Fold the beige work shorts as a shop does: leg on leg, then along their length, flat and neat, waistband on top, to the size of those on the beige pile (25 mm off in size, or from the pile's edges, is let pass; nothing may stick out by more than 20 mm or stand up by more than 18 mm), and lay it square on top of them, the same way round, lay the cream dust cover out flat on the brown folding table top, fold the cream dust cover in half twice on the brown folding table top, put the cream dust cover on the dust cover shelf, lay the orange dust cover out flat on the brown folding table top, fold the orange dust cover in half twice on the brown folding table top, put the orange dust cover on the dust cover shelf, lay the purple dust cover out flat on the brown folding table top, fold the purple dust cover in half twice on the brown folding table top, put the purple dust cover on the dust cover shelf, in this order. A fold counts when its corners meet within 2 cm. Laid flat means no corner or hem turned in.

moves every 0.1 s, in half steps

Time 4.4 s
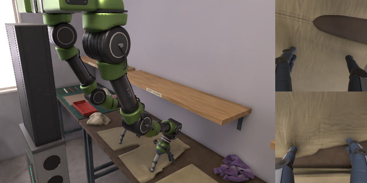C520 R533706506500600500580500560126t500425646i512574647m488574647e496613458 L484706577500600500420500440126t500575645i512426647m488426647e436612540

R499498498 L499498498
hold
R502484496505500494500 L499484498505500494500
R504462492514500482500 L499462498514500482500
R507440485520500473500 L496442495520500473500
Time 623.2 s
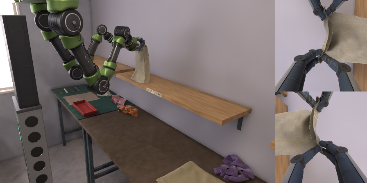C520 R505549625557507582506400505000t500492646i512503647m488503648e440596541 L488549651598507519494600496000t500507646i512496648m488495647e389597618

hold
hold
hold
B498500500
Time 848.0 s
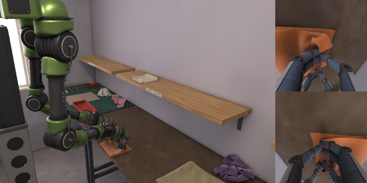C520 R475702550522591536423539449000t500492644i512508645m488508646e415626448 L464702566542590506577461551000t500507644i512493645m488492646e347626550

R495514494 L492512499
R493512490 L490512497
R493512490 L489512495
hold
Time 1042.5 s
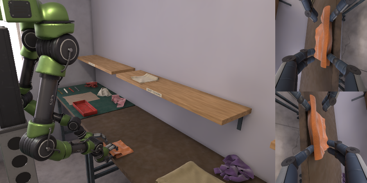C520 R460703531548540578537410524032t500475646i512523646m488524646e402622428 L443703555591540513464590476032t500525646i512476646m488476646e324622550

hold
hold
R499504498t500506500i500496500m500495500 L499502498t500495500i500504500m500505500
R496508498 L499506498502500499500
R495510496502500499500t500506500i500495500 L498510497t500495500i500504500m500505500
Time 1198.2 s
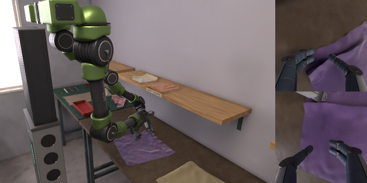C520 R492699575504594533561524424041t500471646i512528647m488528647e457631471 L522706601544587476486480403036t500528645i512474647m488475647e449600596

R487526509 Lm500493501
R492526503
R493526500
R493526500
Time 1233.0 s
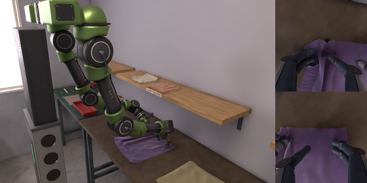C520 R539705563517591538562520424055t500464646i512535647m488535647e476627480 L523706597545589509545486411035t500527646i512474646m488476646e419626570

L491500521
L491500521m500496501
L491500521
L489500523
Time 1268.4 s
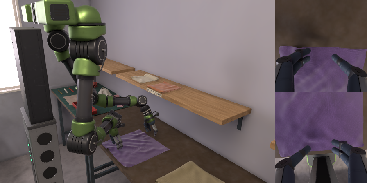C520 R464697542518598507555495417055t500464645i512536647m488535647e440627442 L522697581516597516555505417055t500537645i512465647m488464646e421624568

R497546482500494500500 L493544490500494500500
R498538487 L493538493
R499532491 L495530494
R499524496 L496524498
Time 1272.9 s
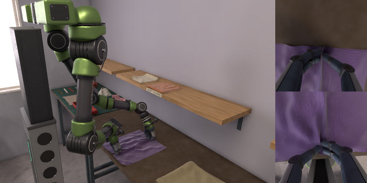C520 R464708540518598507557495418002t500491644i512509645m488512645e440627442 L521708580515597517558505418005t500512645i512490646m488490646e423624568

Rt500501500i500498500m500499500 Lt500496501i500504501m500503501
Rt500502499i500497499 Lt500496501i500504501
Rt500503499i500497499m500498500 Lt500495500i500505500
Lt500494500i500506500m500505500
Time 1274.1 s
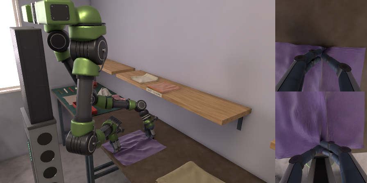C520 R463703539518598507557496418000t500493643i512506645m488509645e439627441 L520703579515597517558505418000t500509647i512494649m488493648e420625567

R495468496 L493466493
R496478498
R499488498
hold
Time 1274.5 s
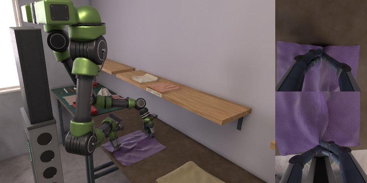C520 R463700539518598507557495418000t500493643i512506645m488509645e439627439 L520700578515597517558505418000t500509647i512494649m488492648e418625566

hold
hold
L495498504i500510495
L494498509t500497497i500501497m500500498
L492498513t500515499i500483499m500484500
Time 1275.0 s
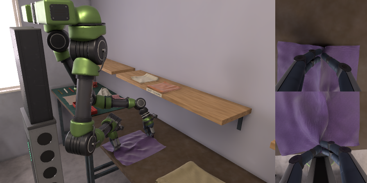C520 R463700539518598507557495418000t500493643i512506645m488509645e439627439 L520700579515597517558505418000t500509647i512494648m488492648e418626567

L492498516498500501500t500523499i500473499m500479500
L490498517t500527500i500476500m500474500
L489500515t500519499i500480499m500481499
L491512511498498501500i500489499
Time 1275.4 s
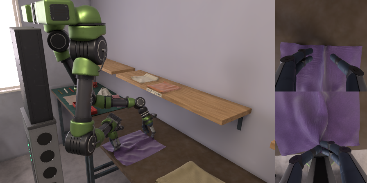C520 R463700539518598507557495418000t500493643i512506645m488509645e439627439 L518700582515598516557505418050t500535646i512468647m488467647e418626567

L495524506
L497530502
L498528501
L497526500
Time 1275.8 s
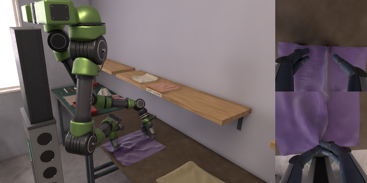C520 R463700539518598507557495418000t500493643i512506645m488509645e439627439 L518704582514598516558505419060t500539645i512462647m488462647e419625568

L499522498
L499522498
L499520498
L497514500
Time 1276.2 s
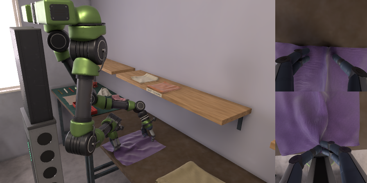C520 R463700539518598507557495418000t500493643i512506645m488509645e439627439 L518707582514598516558505419060t500539645i512462647m488462647e420625568

hold
hold
hold
Lt500496501i500504500m500504500
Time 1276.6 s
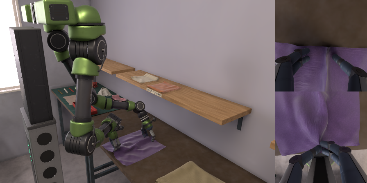C520 R463700539518598507557495418000t500493643i512506645m488509645e439627439 L518708582515598515558504419059t500538645i512462647m488462647e420625568

Lt500488500i500512500m500512500
Li500512500
Lt500488500i500512500m500512500
Lt500488500i500513500m500512500
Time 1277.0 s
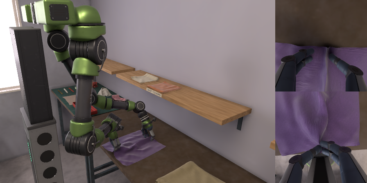C520 R463700539518598507557495418000t500493643i512506645m488509645e439627440 L518708582514598515558504419037t500528645i512475647m488471647e420625568

L497506500t500488500i500513500m500512500
Lt500488500i500511500m500513500
Lt500495500m500513500
Lt500495500m500513499
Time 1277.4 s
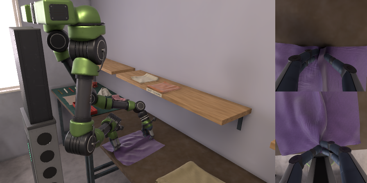C520 R463700539518598507557495418000t500493643i512506645m488509645e439627440 L518707583514598516558505419017t500516646i512487647m488477648e421625568

Lt500496499i500504499m500505498
Lt500493497i500506498m500507497
Lt500492497i500508497m500508497
hold
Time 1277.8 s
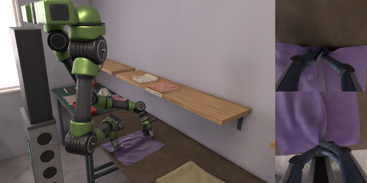C520 R463700539518598507557495418000t500493643i512506645m488509645e439627440 L518708583514598516558505419004t500509643i512492645m488483645e421624568

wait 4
L496502498
L496500498
hold
Lt500497499
hold
hold
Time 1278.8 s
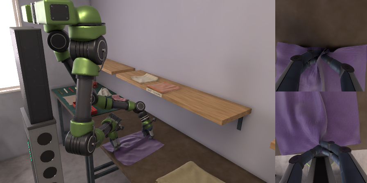C520 R463700539518598507557495418000t500493643i512506645m488509645e439627439 L518708582514598516558505419003t500509643i512493645m488485645e420625568

Lt500494498i500506498m500505499
Lt500491496i500508497m500507498
hold
Li500508497m500507498
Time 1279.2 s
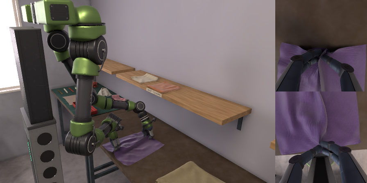C520 R463700539518598507557495418000t500493643i512506645m488509645e439627439 L518708582514598516558505419000t500507643i512493645m488487645e420625568

L499498498
L498488497t500493497i500507498m500504499
L499476496m500504499
L498468494t500497499i500504499m500501500
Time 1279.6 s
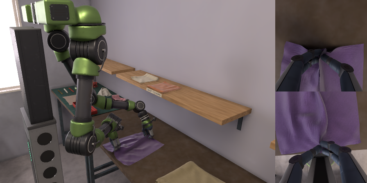C520 R463700539518598507557495418000t500493643i512506645m488509645e439627439 L518706582514598516558505419000t500507643i512493646m488489645e420625568

L500462493t500499500i500503499m500499501
L499462491
L500466493t500498500
L499476496
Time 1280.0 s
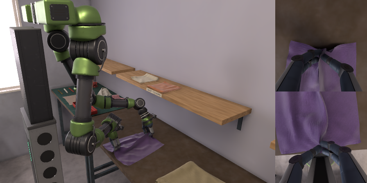C520 R463700539518598507557495418000t500493643i512506645m488509645e439627439 L518701581514598516558505419000t500507644i512493646m488487646e418626567

Li500504499m500501500
L499494498t500497499
Lm500502499
hold
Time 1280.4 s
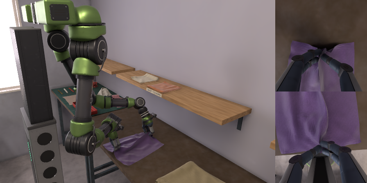C520 R463700539518598507557495418000t500493643i512506645m488509645e439627439 L518700581514598516558505419000t500507644i512493646m488488646e418626567

hold
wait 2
R500486493 L502484489501502494500
R501470487503502500500 L506472478501504492500
R501458482506504501500 L511460467502504489500
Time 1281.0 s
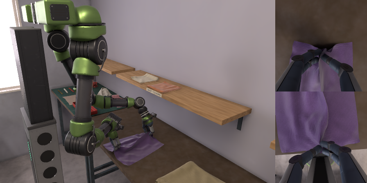C520 R463698538518598507557496418000t500493643i512506645m488509645e439626438 L519698580516597516558504418000t500507644i512493646m488488645e417626567

R502454479506504501500 L513456463503504488500
R502454479506504501500 L512456462502504486500
R502452479506504501500 L512454462502506486500
R501452474 L508452460503504488500
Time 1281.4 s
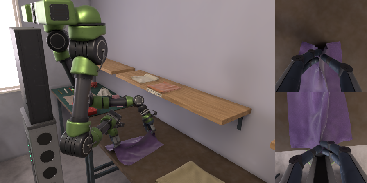C520 R464691535518598510555499417000t500493643i512506645m488509645e436624434 L521691574523596517556501417000t500507644i512493646m488488645e414627564

R499450468 L502450459505502489500
R499448461 L498448457506500491500
R497448458 L496444456506500491500
R496446456 L496444456506500491500
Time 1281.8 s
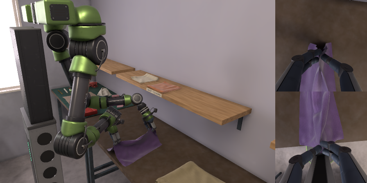C520 R464683530517598511555500416000t500493643i512506645m488509645e432621429 L522683567528594519555500417000t500507644i512493646m488488645e410628562

R495446459 L497446458506500491500
R496446461 L497446458506500491500
R495446462 L495446462506500491500
R496444464 L495444462506500491500i500505498
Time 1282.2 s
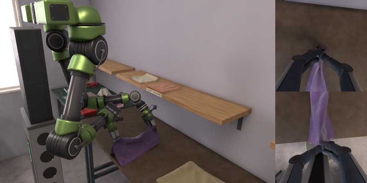C520 R463675523517598511555500416000t500493643i512506645m488509645e427618424 L521675561533592522555500417000t500507644i512493646m488488645e407629561

R494446465 L494446465504500492500
R497460475 L496460474
R497478485
hold
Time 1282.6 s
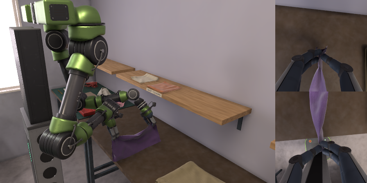C520 R463668519517598511555500416000t500493643i512506645m488509645e424616421 L521668556536590524555500417000t500507644i512493646m488488645e406629559

hold
L498498501
hold
hold
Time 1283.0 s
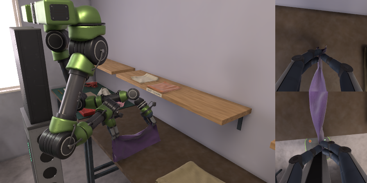C520 R463668519517598511555500416000t500493643i512506645m488509645e423615421 L521668556536590524555500417000t500507644i512493646m488488645e406629559

hold
hold
hold
R493492510 L494492512502500499500
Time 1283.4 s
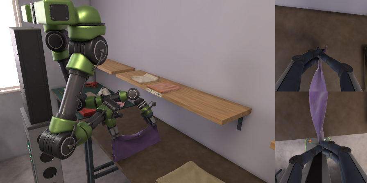C520 R463668519517598511555500416000t500493643i512506645m488509645e423615421 L521668556536590524555500417000t500507644i512493646m488488645e406629559

R488486521 L488486521
R485488531 L484488529500500500500
R483498532 L482496533
R483506532 L482504533498500501500
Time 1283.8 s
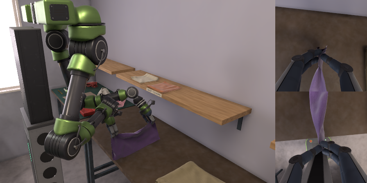C520 R461666522517598511555500416000t500493643i512506645m488509645e429617422 L519666560536590524555500417000t500507644i512493646m488488645e404630560

R482510530 L482508533498500501500
R479512532 L481512531497500502500
R478516531499500498500 L479516532496500501500
R476520532 L476520532493500500500
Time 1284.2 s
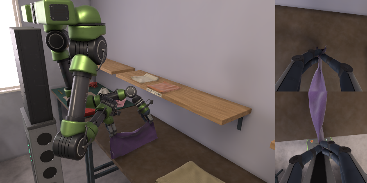C520 R459669527518598511555499416000t500493643i512506645m488509645e435619424 L517668565535591523555499417000t500507644i512493646m488488645e402630561

R477520534498500497500 L477520534
R477522534496500498500 L476520535493500500500
R476522535 L476520535493500500500
R474522536496500498500 L474522536491500501500
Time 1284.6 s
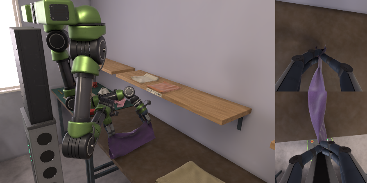C520 R456672532519598509555497416000t500493643i512506645m488509645e441622428 L513672570535592519555496417000t500507644i512493646m488488645e399630562

R473522537 L474522536491500501500
R473522537496500498500 L474524536490500500500
R474524536495500496500 L473526537492500499500
R473526537495500496500 L473528537492500499500
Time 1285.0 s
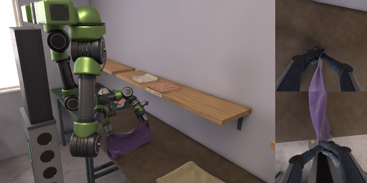C520 R452676538520598507555495416000t500493643i512506645m488509645e446625434 L510675576535593514555492417000t500507644i512493646m488488645e396631562

R471528536495500496500 L471528538490500497500
R471532538495500496500 L471530538490500497500
R469534540494500495500 L471532541489500495500
R471536541494500495500 L471534541489502495500
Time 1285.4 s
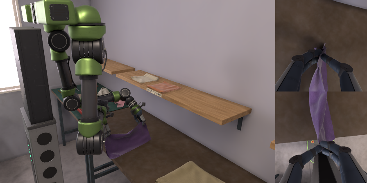C520 R448681544522597503554490417000t500493643i512506645m488509645e448628442 L505680582536593509555487417000t500507644i512493646m488488645e394631563

R472536543494500495500 L472536543488502497500
R472536540495500496500 L472536540488500497500
R474536536495500496500 L474536539489500498500
R475536533495500496500 L476536535490500497500
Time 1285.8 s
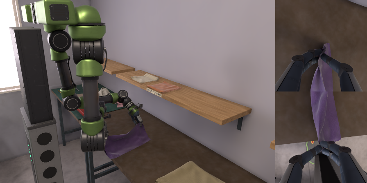C520 R444687551525597500554486417000t500493643i512506645m488509645e449630450 L501686588538592503554480418000t500507644i512493646m488488645e393631563

R476536532 L475536533492500499500
R476536532496500498500 L476536532492502499500
R476536532495500496500t500501500 L476536532492502499500
R474540536495500496500 L476540535489502498500
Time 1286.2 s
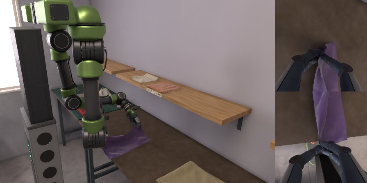C520 R440693556527596497554483417000t500493643i512506645m488509645e449631458 L498692594539592498553476419000t500507644i512493646m488488645e394631564

R473544537495500496500 L475544538489500498500
R473548537494498495500 L474548539487500499500
R473546537492498496500 L473548537487502499500
R476540532 L476540532489502498500
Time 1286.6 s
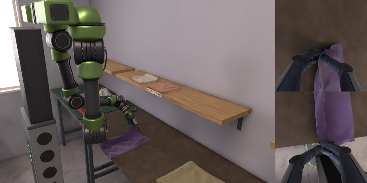C520 R436700562529595494554478418000t500494643i512506645m488509645e447631467 L494700600540591491553470420000t500507644i512493646m488488645e397630568

R480532527496500498500 L480532527
R485526521 L485524521496500501500
R486522515 L487520517496500501500
R490514510 L491514511
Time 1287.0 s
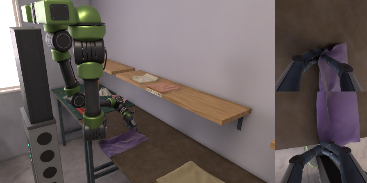C520 R434705566530595492553476419000t500494643i512506645m488509645e446631474 L491704604540591488552466421000t500507644i512493646m488488645e399630571

hold
hold
hold
hold
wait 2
